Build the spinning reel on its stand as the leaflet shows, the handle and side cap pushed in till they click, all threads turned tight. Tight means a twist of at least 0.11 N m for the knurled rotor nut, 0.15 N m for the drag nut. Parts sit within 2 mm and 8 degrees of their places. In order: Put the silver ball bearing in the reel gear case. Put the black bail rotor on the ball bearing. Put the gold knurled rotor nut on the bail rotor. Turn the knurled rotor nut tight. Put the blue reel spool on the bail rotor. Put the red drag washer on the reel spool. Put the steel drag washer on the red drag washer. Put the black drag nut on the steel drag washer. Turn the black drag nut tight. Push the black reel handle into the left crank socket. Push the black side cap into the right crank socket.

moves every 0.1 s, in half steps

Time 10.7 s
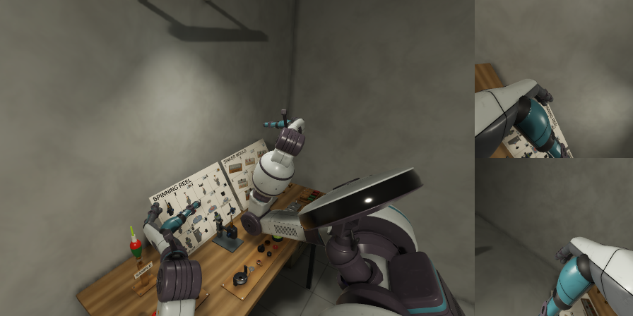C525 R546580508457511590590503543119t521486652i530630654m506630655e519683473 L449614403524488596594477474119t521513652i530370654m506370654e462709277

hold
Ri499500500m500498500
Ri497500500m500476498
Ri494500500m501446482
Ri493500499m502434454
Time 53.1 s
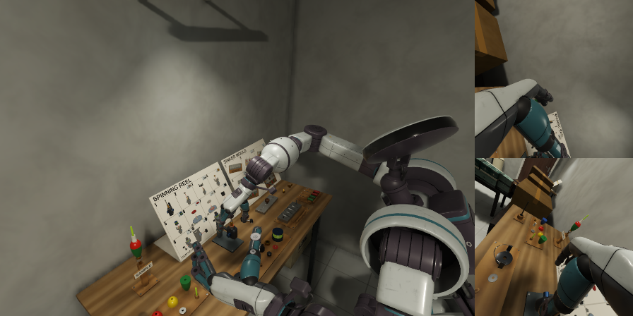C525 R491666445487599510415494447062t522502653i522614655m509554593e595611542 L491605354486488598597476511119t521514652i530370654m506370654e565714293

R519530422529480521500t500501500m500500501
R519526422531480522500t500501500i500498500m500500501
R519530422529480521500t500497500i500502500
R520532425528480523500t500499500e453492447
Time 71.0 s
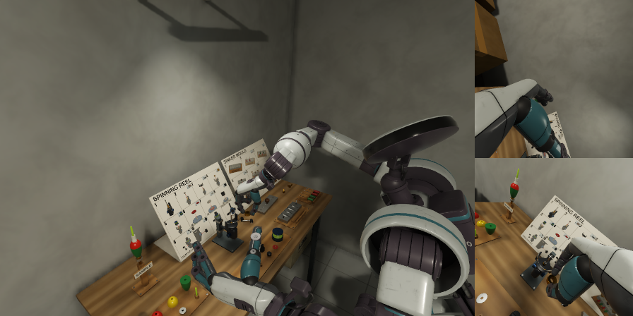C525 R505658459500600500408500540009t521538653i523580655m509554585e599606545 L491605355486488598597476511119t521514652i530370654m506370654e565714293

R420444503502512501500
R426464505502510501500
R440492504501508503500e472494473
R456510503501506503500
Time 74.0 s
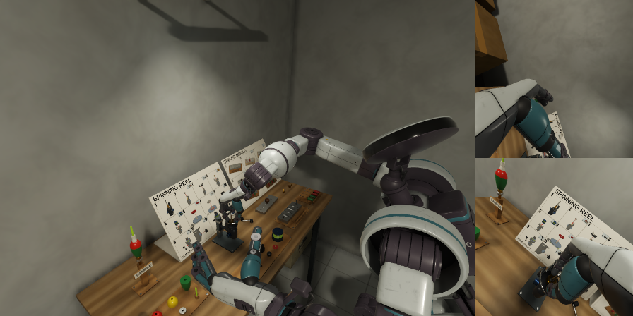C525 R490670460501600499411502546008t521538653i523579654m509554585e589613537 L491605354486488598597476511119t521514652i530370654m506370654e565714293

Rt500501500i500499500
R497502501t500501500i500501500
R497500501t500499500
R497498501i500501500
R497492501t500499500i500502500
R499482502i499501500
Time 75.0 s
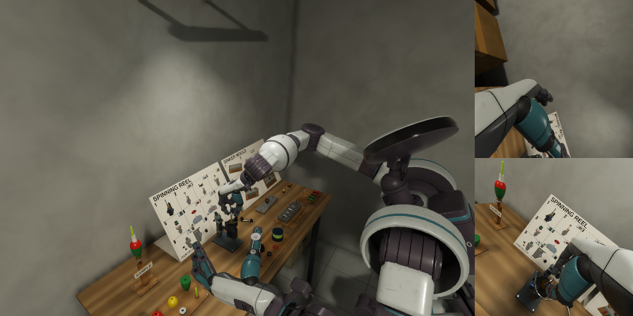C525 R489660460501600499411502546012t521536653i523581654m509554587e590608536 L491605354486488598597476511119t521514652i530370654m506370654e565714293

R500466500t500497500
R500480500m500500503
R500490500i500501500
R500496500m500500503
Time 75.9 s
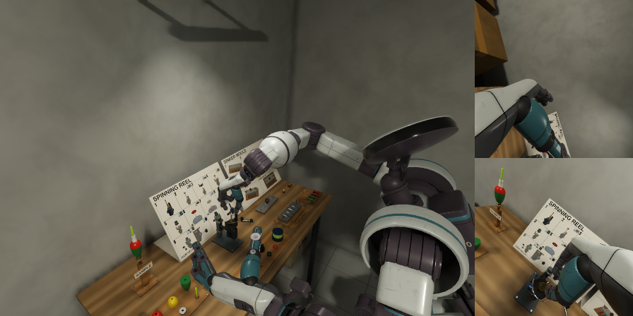C525 R489656460501600498411502546015t525535653i523586655m508554594e590606536 L491605354486488598597476511119t521514652i530370654m506370654e565714293

Rt558541482i504561490m497537555
Rt556561462i509577473m496601552
Rt525569448i511563466m499624515
Rt492556456i511533475m501590481
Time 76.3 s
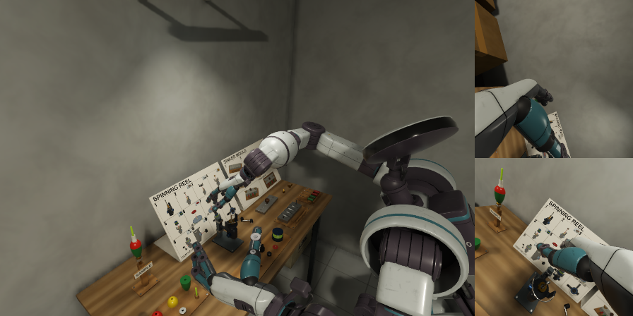C525 R489656460502600498411502546042t590606608i532670627m505665646e590606536 L491605354486488598597476511119t521514652i530370654m506370654e565714293

Rt485532474i507512488
Rt492511490i504501499m501506494
Rt498496506i502490509m500471517
Rt492486517i503479519m500403515
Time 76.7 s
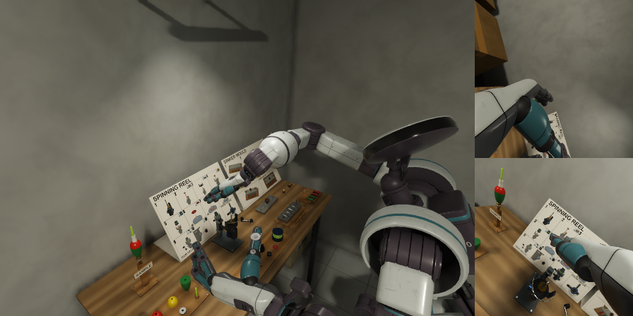C525 R490656460501600498411502546023t576623597i538669628m506662646e590606536 L491605354486488598597476511119t521514652i530370654m506370654e565714293

Rt481478521i503474520m501375467
Rt472476519i502472517m501408433
Rt477487508m501466441
Rt488492503i500490505
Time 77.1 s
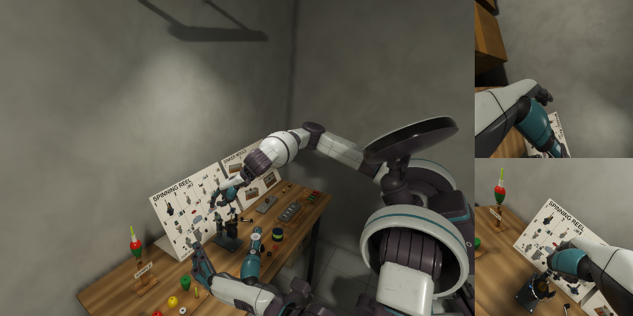C525 R490656460502600499411502546000t546599618i541639648m507549589e590606536 L491605354486488598597476511119t521514652i530370654m506370654e565714293

Rt496498498i499496502m500499492
Rt499497500m500501493
R504502498t500498500
R512506496499502497500
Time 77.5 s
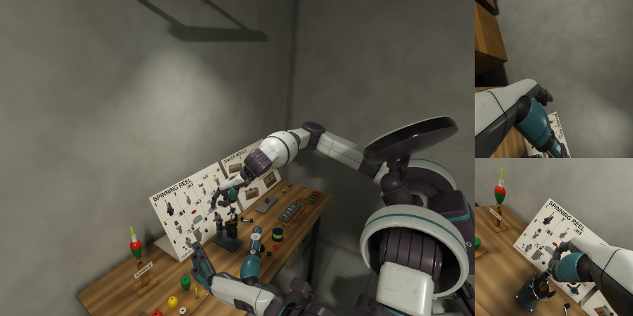C525 R490656460502600498411502546000t545596617i540636649m507550581e590606536 L491605354486488598597476511119t521514652i530370654m506370654e565714293

R526510488498506492500t500499500
R541512481495512485500e494492491
R547516475496514481500
R544518476496514481500
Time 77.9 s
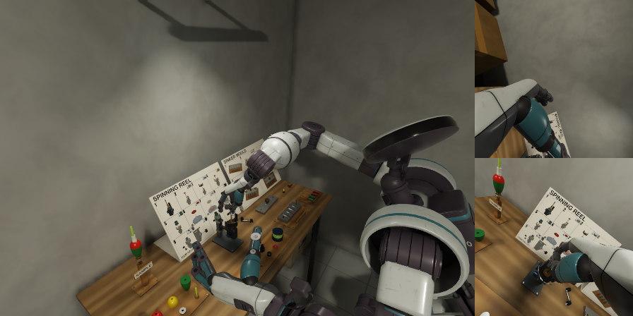C525 R498659456511599495416512553000t545596617i540636649m507550580e589605535 L491605354486488598597476511119t521514652i530370654m506370654e565714293

R531520482495510485500
R515518491498506492500
R507514497
R503508499
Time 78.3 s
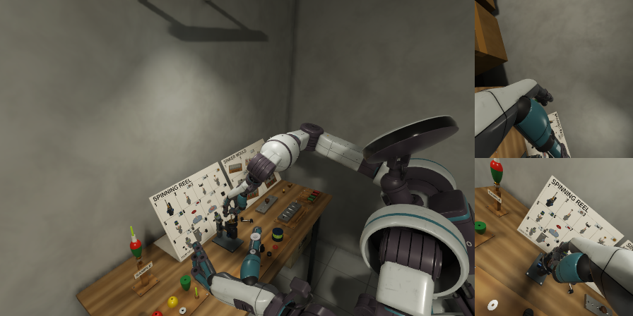C525 R502662454516599494419517556000t545596617i540636649m507550580e588607534 L491605355486488598596476511119t521514652i530370654m506370654e565714293

hold
hold
R500510500
R500520500
R500528500
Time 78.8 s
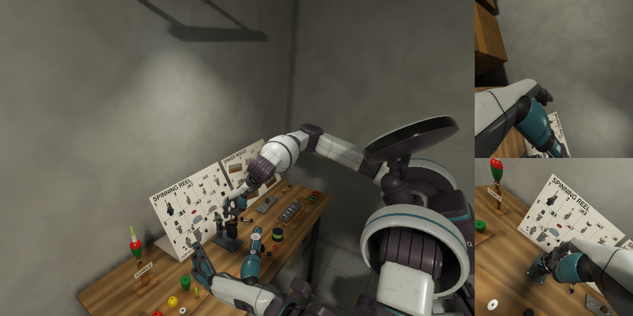C525 R502664454516599494419517556000t545596617i540636649m507550580e587608534 L491605354486488598597476511119t521514652i530370654m506370654e565714293

R502526501
R503522502
R506518506e504502505
R512512508
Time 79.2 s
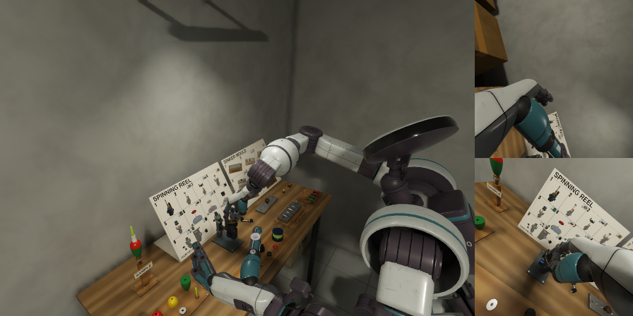C525 R502668454516598494419517556000t545596617i540636649m507550580e588610535 L491605354486488598597476511119t521514652i530370654m506370654e565714293

R518506509
R521500508498500499500
R523500505
R522500502
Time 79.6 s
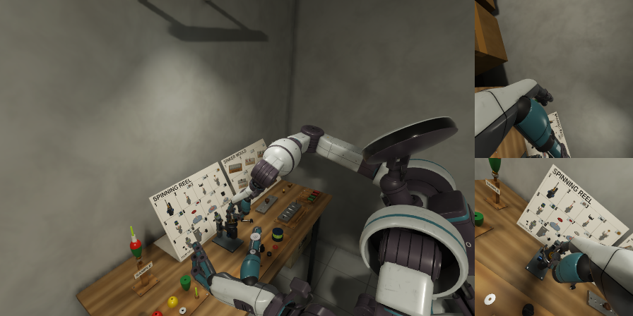C525 R506669456516598493419517556000t545596617i541640648m507550580e590610538 L491605354486488598597476511119t521514652i530370654m506370654e565714293

R523500498
R520500494i500495502
R518500487i501494503
R515500484
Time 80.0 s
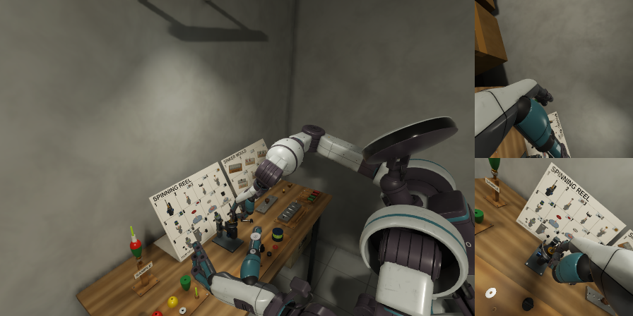C525 R510669456516598493419517557000t545596617i538640648m507550580e592610539 L491605355486488598597476511119t521514652i530370654m506370654e565714293

R511500479i502492503
R505500477i503493503
R499500476i504495502
R493502477i505498501
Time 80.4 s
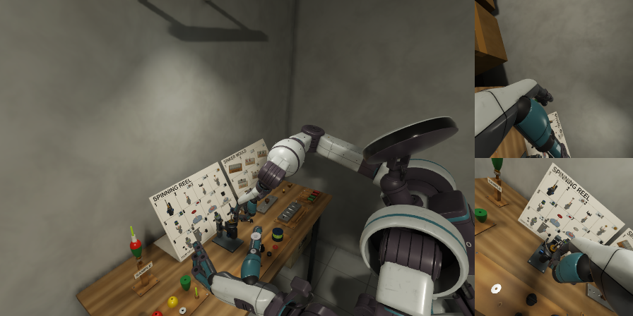C525 R512669453516598493420517557000t545596617i536632652m507550580e590610537 L491605355486488598597476511119t521514652i530370654m506370654e565714293

R488502478i506498500
R484502485i504503498
R483502489e490492489
R482502495i502504499e492494490
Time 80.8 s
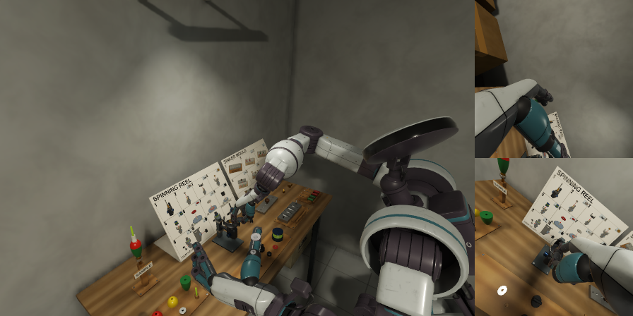C525 R509669449516598493419517556000t545596617i541627652m507550580e587610535 L491605354486488598597476511119t521514652i530370654m506370654e565714293

R478502500
R477502507i501506498
R481502511i501511496
R485502516i500512496
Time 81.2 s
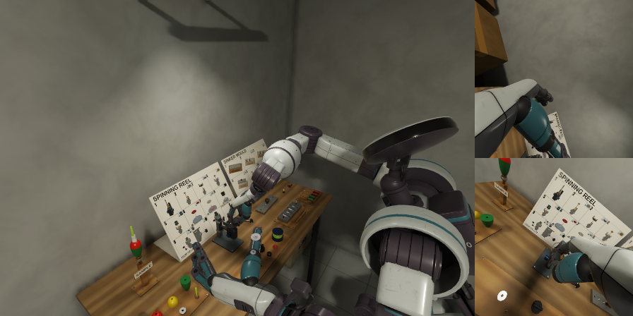C525 R506669449516598493419517555000t545596617i543630652m507550580e586610533 L491605354486488598596476511119t521514652i530370654m506370654e565714293

R490502520
R495500523i498507497
R500500522i497504498
R505500518i496502499
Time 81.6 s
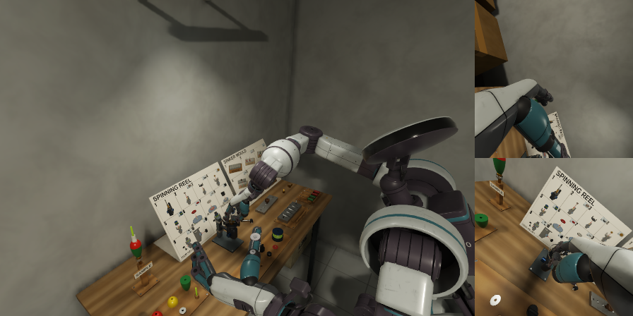C525 R504669453517598493419518555000t545596617i543642647m507550580e588611535 L491605354486488598597476511119t521514652i530370654m506370654e565714293

R509500515i496499500
R513500513i497498501
R515500510i498497501
R518500505
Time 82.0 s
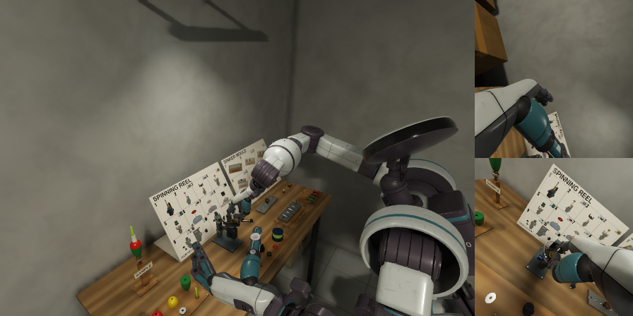C525 R506670456516598493419517556000t545596617i539642647m507550580e590611538 L491605354486488598597476511119t521514652i530370654m506370654e565714293

R519500500i500496502
R518500495
R516500489i501496502
R514500485i502494503e499488497
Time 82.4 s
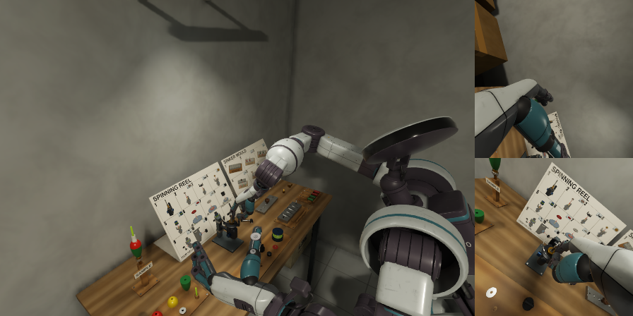C525 R510670456516598493419517556000t545596617i538641647m507550580e592611539 L491605355486488598597476511119t521514652i530370654m506370654e565714293

R510500480i502492503e494490491
R505500477i503492503
R501502477i504494502
R492500479
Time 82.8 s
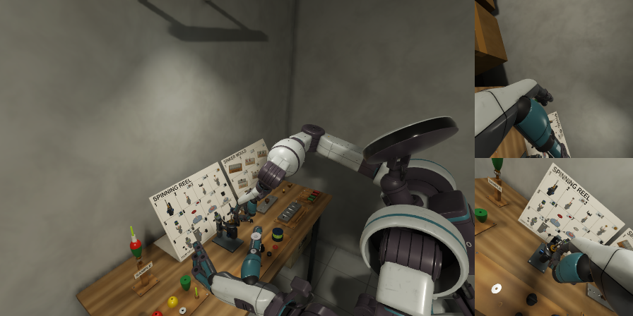C525 R512669453516598493420517557000t545596617i535633651m507550580e590609537 L492605355486488598597476511119t521514652i530370654m506370654e565714293

R488502478
R482502484i506501499
R480502490
R480502494i504504499
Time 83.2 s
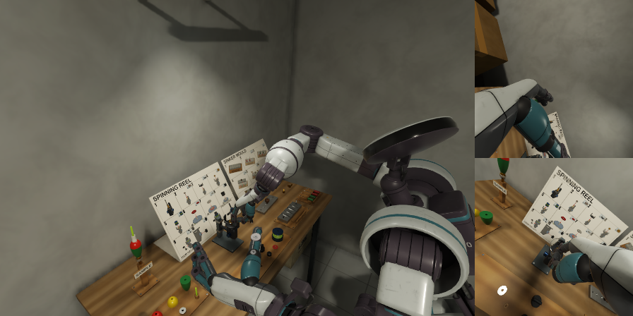C525 R509669449516598493419517556000t545596617i540627652m507550580e587610535 L491605354486488598597476511119t521514652i530370654m506370654e565714293

R479502499i503505498
R480502506i502506498
R481502511i501507498
R485502516i501510497
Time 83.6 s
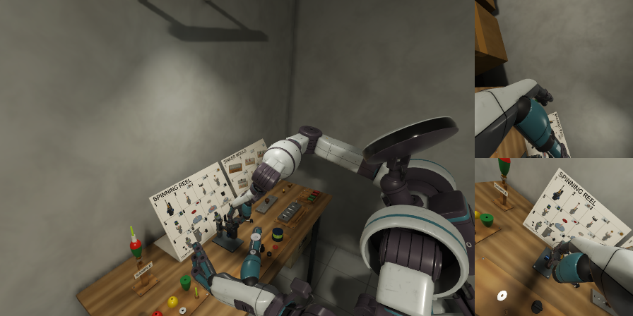C525 R506669449516598493419517555000t545596617i544630651m507550580e586610533 L491605354486488598596476511119t521514652i530370654m506370654e565714293

R490502520i500510497
R495500523i499508497
R499500523i498505498
R504500519i497503499
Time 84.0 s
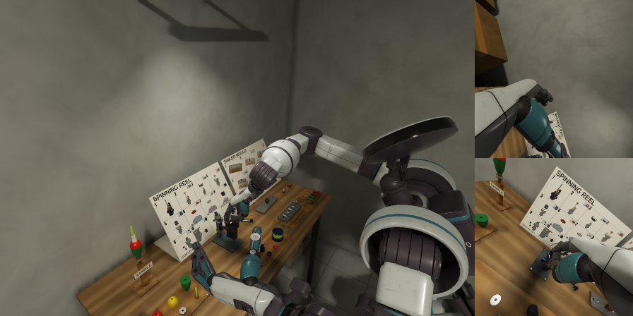C525 R504670453517598493419518555000t545596617i545641647m507550580e588611535 L491605354486488598596476511119t521514652i530370654m506370654e565714293

R509500515i496500500
R512500510i495499500e512492510
R515500510i496497501
R518500505i497496502
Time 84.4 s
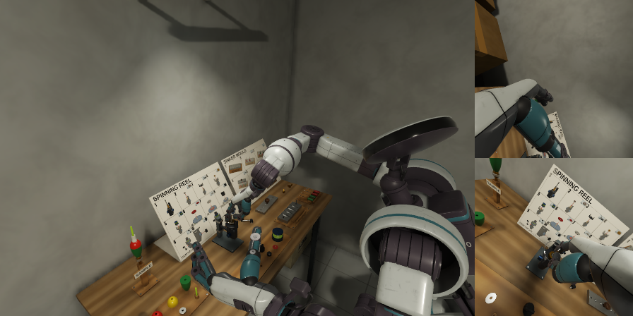C525 R506669456516598493419517556000t545596617i540643647m507550580e590610538 L491605354486488598597476511119t521514652i530370654m506370654e565714293

R521502501
R518500495i500495502
R515500491i501493503
R514500485i502493503
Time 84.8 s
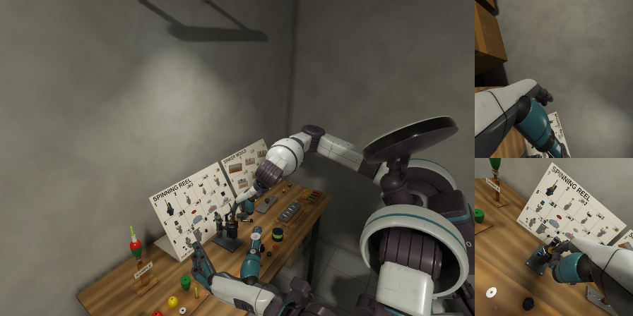C525 R510670456516598493419517556000t545596617i537640648m507550580e592610539 L491605355486488598597476511119t521514652i530370654m506370654e565714293

R512500481i502492503
R505500477
R498500477i504496501
R493500477
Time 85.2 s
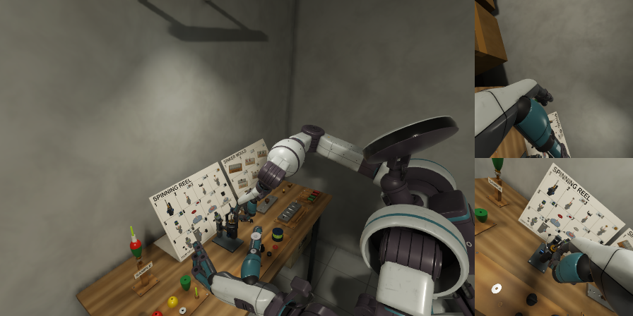C525 R512669453516598493420517557000t545596617i535632651m507550580e590610537 L491605355486488598597476511119t521514652i530370654m506370654e565714293

R488500478i505500499
R484502485i506502499
R482502491
R481502497500498500500i504504498
